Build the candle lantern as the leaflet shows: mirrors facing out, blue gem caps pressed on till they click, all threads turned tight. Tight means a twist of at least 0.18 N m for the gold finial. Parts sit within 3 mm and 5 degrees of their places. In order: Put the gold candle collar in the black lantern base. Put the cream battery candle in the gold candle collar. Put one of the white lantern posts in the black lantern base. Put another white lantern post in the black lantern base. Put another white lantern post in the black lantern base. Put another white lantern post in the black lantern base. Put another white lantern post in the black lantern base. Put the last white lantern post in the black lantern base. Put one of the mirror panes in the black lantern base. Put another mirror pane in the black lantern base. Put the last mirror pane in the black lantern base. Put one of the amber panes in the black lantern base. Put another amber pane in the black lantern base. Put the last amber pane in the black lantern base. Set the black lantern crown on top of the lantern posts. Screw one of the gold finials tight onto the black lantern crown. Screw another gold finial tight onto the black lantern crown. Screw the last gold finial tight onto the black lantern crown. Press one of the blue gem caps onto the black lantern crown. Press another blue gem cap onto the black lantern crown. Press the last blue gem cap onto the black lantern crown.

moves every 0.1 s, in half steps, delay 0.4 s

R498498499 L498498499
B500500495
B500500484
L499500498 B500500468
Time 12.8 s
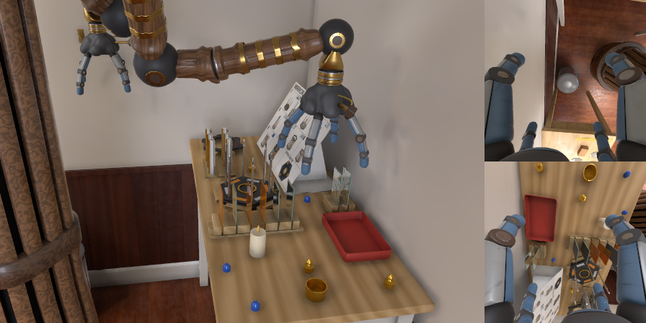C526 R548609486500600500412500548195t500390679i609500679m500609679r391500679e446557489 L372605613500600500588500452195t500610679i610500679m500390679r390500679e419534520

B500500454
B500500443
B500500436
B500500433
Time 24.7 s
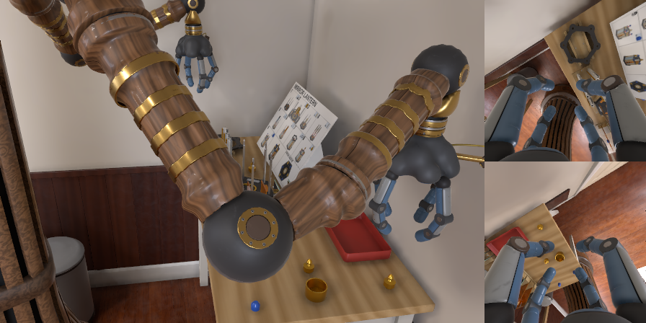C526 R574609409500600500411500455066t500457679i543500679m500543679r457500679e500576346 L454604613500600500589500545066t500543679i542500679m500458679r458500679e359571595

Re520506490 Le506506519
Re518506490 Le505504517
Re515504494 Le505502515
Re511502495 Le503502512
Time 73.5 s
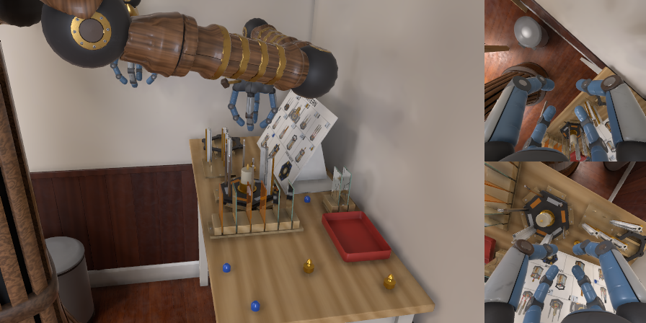C526 R501620567499600501522500597048t500466679i534500679m500534679r466500679e529553465 L402600612500600500495500600066t500543679i542500679m500458679r458500679e299540594

R412516570502526499500e419504578
R416518567502524499500e417504571
R430526554502520499500e425506558
R451538538504514499500
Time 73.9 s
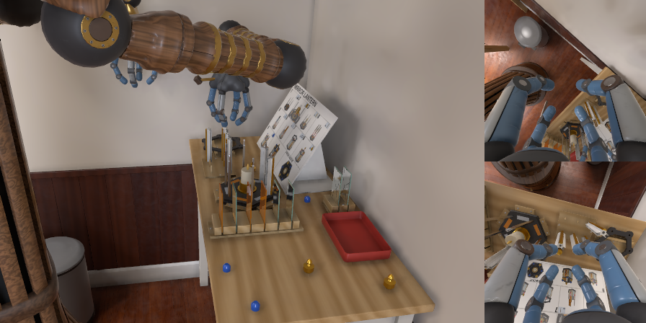C526 R482624583499600499542501591048t500466679i534500679m500534679r466500679e515553484 L402600612500600500495500600066t500543679i542500679m500458679r458500679e300540594

R477552519504508499500
R495558504
R501542496
R501518496
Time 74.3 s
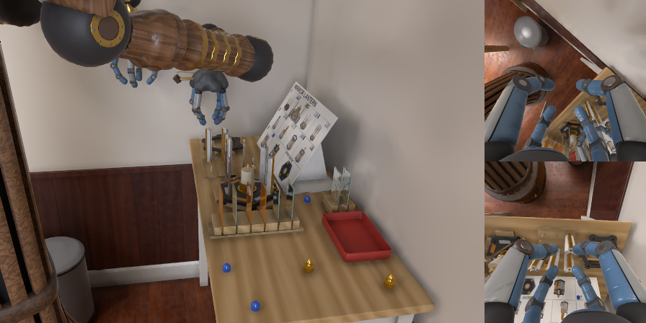C526 R466631596500600499556501583048t500466679i534500679m500534679r466500679e499555497 L402600612501600500495500600066t500543679i542500679m500458679r458500679e300540595

R499504498
R499500498
hold
R501498496
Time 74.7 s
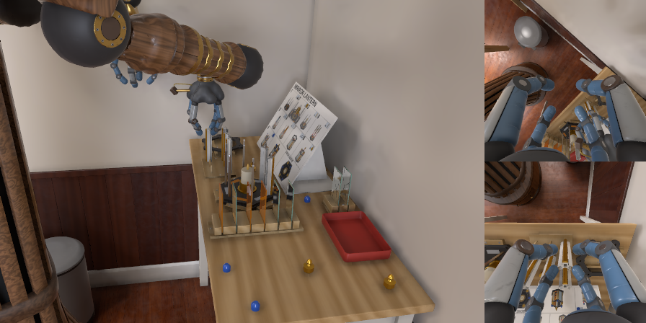C526 R465640597500600500557500582048t500466679i534500679m500534679r466500679e496560497 L402600612500600500495500600066t500543679i542500679m500458679r458500679e300540595

hold
hold
Rt500502500i497500500m500497500r502500500
Rt500504500i495500500m500495500r504500500
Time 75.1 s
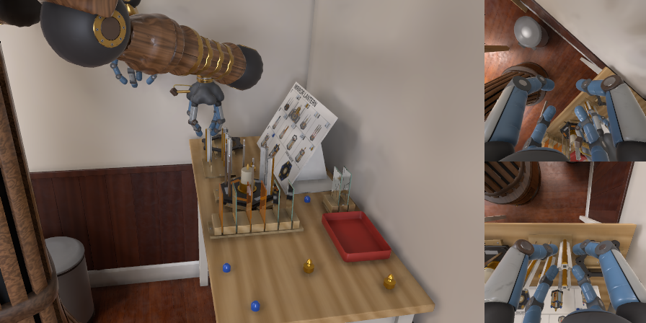C526 R465640597500600500557500582048t500466679i534500679m500534679r466500679e496560497 L402600612501600500495500600066t500543679i542500679m500458679r458500679e300540594

R499496496t500504500i495500500r504500500
Rt500504500i494500500m500495500r505500500
Rt500504500i494500500m500495500r505500500
Rt500504500i494500500m500495500r505500500
Rt500504500i494500500m500494500r505500500
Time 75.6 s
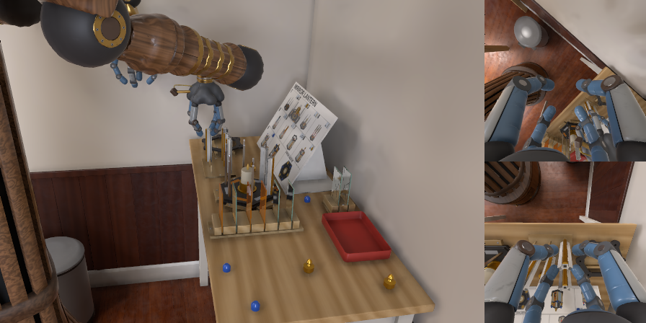C526 R465640597500600500557500582041t500470679i530500679m500530679r469500679e496560497 L402600612501600500495500600066t500543679i542500679m500458679r458500679e300540595

Rt500504501i494500500m500500499r500500499
Rt500504500i494500499m500500499r499500499
Rt500505500i494500499
Rt500506500i494500500
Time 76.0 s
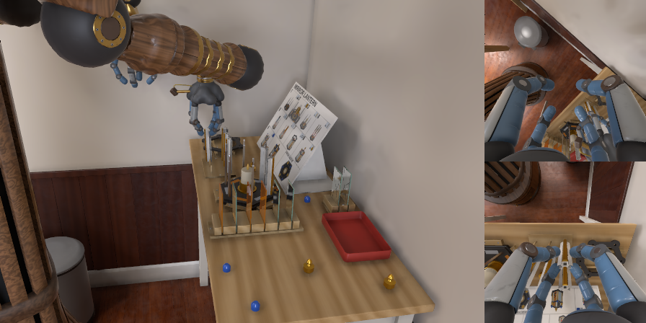C526 R465640597500600500557500582032t500474679i524500679m500526680r473500679e496560497 L402600612501600500495500600066t500543679i542500679m500458679r458500679e300540595

Rt500505500i495500500
Rt500505500i495500500
Rt500506500i494500500
Rt500505500i494500500
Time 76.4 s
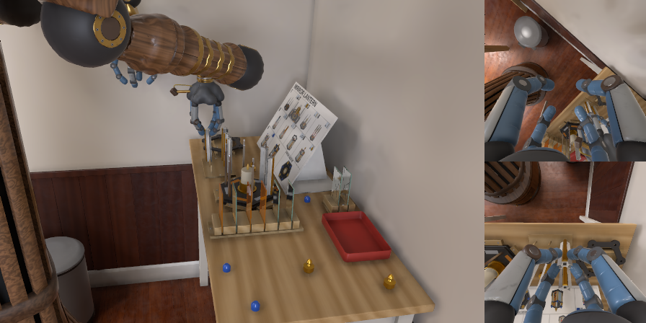C526 R465640597500600500557500582027t500480679i517500679m500527679r472499679e496560497 L402600612501600500495500600066t500543679i542500679m500458679r458500679e300540595

Rt500503498i495500497m500495498r505500498
Rt500509494i486499490m500484492r515500493
Rt500515489i477499483m500475486r525500487
R501494496t500516489i475499482m499474485r527501485
